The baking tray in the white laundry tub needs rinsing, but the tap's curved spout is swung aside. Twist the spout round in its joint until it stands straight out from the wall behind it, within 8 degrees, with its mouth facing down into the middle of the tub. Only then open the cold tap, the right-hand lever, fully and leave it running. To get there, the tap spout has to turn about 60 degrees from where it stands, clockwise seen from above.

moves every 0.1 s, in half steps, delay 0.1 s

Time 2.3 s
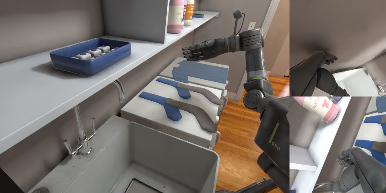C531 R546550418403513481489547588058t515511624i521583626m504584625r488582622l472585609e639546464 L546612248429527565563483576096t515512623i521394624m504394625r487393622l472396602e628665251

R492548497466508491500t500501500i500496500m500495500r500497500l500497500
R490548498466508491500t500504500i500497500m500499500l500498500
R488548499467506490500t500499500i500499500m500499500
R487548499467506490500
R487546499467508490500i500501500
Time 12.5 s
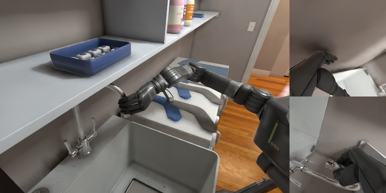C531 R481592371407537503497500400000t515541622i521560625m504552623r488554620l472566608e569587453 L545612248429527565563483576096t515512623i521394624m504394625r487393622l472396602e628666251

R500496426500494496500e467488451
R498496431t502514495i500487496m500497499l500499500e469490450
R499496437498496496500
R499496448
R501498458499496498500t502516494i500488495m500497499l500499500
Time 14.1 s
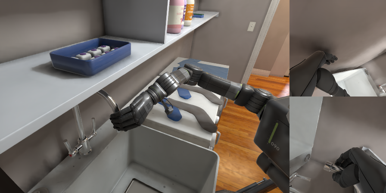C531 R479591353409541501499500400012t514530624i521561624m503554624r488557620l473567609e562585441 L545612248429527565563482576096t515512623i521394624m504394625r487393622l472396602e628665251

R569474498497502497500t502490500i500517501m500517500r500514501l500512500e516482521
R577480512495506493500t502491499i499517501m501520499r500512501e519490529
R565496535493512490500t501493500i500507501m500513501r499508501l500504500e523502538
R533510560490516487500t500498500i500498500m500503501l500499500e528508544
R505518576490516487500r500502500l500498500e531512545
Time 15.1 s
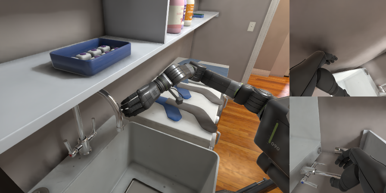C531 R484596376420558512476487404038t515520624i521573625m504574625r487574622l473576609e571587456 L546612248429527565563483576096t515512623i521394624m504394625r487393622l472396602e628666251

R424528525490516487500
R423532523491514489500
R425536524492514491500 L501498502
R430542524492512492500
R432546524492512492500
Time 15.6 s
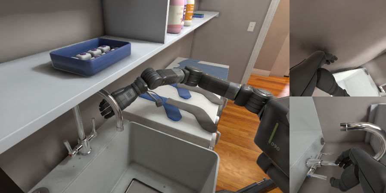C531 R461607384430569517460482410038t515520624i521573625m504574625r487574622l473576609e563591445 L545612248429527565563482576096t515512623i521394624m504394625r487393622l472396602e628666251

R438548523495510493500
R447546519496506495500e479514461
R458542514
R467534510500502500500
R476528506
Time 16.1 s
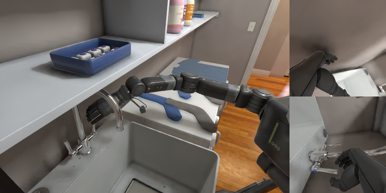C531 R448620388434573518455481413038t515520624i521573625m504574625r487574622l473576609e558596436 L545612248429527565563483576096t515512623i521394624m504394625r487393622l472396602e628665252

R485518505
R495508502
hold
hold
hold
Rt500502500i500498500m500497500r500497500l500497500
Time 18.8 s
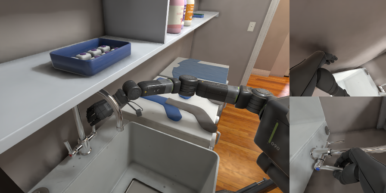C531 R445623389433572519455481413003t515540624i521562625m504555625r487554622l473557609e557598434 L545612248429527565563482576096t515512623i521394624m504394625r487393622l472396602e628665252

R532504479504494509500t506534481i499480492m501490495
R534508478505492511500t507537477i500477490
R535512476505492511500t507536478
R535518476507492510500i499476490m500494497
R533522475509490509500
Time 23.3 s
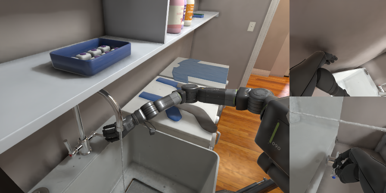C531 R460638384414547520472489405000t513548621i525558625m502551622r487552622l473553609e566618447 L546612249429527565563483576096t515512623i521394624m504394625r487393622l472396602e628666251

R508554483
hold
hold
R507554486
hold
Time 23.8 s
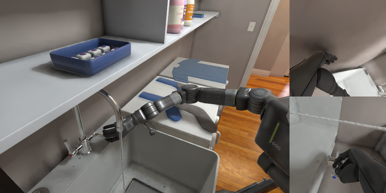C531 R460638384415548520471487405000t513549621i525559625m501551623r487552622l473553609e566618447 L546611249429527565563483576096t515512623i521394624m504394625r487393622l472396602e628666251

hold
hold
hold
R502540490t505522488i496486494m503493498
R500524496t501505498i499497499m501498500
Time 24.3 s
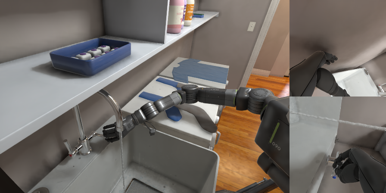C531 R460638384415548520471487405000t513549621i525559625m501552623r487552622l473553609e566618447 L546612248429527565563483576096t515512623i521394624m504394625r487393622l472396602e628666251

R500514496t500499500i500501500m500501500r500501500l500501500
R504502494t499498500m499504501r500502500l500502500
R509500492500496491500t499498500i500501500m499505501r500503500l500503500
R517496488t499498500i500501500m499506502r500504500l500503500 L502500499
R530496484t499490501i499505499m499512502r500508500l499509500
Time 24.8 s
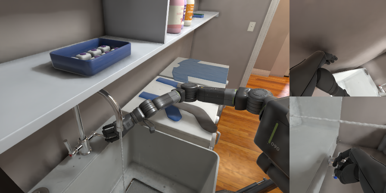C531 R460638384418554519471489405000t514546621i526563625m502550621r487553622l473556609e566615448 L545612248429527565563483576096t515512623i521394624m504394625r487393622l472396602e628666251

R542496481t500481503i499511500m499520503r500518501l500514500
R550496485t501476503i497518500m502527503r499519501l499514501
R558492488t501476502i495521499m502531501r500518500l500516500e521528517
R566474501t501483501i496511500m503517501r501511499l500513500e529526527
R573458512i498501500m501503501r501507499l500510499e531502536
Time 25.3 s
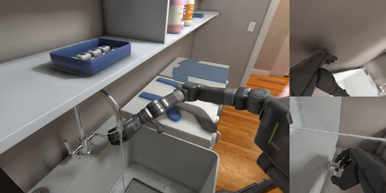C531 R471636380418555518472490405044t514522624i523582625m503580625r487575622l472574610e569618451 L546612248429527565563483576096t515512623i521394624m504394625r487393622l472396602e628666251

R572446519i500495501l500506499e531482541
R567444523i500496500m500496500r500502500l500503500e531474541
R554448524m500498500l500501500e530476537
R541458523e524478529 L500500500
R525474517
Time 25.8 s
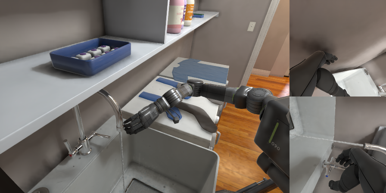C531 R488624385418555518472489405055t515512625i521582625m504582625r487582622l473585609e577615462 L546612248429527565563483576096t515512623i521394624m504394625r487393622l472396602e628665251

R513484510
hold
hold
hold
hold
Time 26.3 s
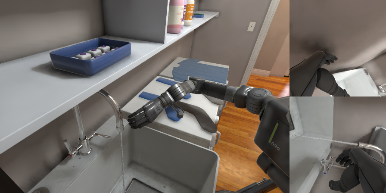C531 R492620388418555518472490405055t515512625i521582625m504582625r487582622l473584609e580613464 L545612248429527565563482576096t515512623i521394624m504394625r487393622l472396602e628665251

hold
hold
hold
hold
hold
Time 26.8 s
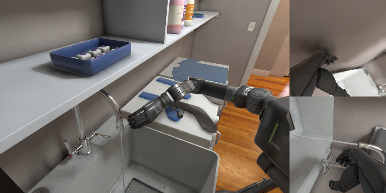C531 R492620388418555518472490405055t515512625i521582625m504582625r487582622l473584609e580613464 L545612248429527565563483576096t515512623i521394624m504394625r487393622l472396602e628665251

hold
hold
hold
hold
hold
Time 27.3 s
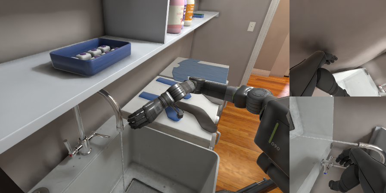C531 R492620388418555518472490405055t515512625i521582625m504582625r487582622l473584609e580613464 L545612248429527565563483576096t515512623i521394624m504394625r487393622l472396602e628665251

hold
hold
hold
hold
hold
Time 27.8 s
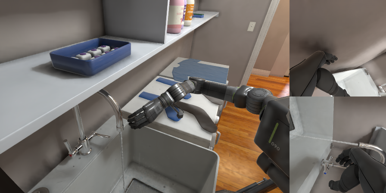C531 R492620388418555518472490405055t515512625i521582625m504582625r487582622l473584609e580613464 L545612248429527565563482576096t515512623i521394624m504394625r487393622l472396602e628666251

hold
hold
hold
hold
hold
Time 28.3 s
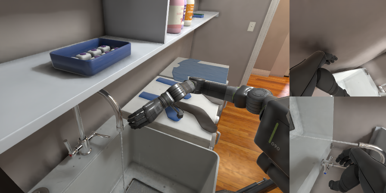C531 R492620388418555518472490405055t515512625i521582625m504582625r487582622l473584609e580613464 L545612248429527565563482576096t515512623i521394624m504394625r487393622l472396602e628666251

hold
hold
hold
hold
hold
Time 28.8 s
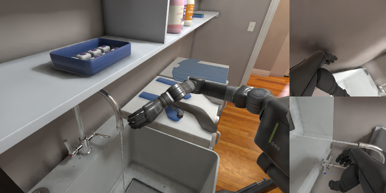C531 R492620388418555518472490405055t515512625i521582625m504582625r487582622l473584609e580613464 L545612248429527565563482576096t515512623i521394624m504394625r487393622l472396602e628666251

hold
hold
hold
hold
hold
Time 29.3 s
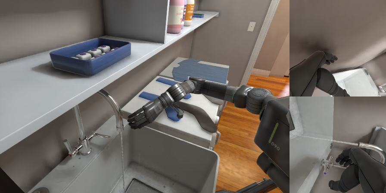C531 R492620388418555518472490405055t515512625i521582625m504582625r487582622l473584609e580613464 L545612248429527565563482576096t515512623i521394624m504394625r487393622l472396602e628666251

hold
hold
hold
hold
hold
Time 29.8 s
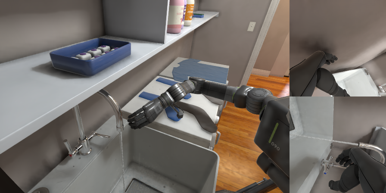C531 R492620388418555518472490405055t515512625i521582625m504582625r487582622l473584609e580613464 L545612248429527565563482576096t515512623i521394624m504394625r487393622l472396602e628666251

hold
hold
hold
hold
hold
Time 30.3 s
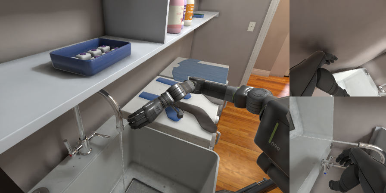C531 R492620388418555518472490405055t515512625i521582625m504582625r487582622l473584609e580613464 L545612248429527565563482576096t515512623i521394624m504394625r487393622l472396602e628666251

hold
hold
hold
hold
hold
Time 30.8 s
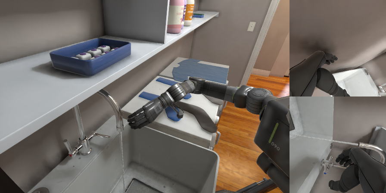C531 R492620388418555518472490405055t515512625i521582625m504582625r487582622l473584609e580613464 L545612248429527565563482576096t515512623i521394624m504394625r487393622l472396602e628666251

hold
hold
hold
hold
hold
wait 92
done
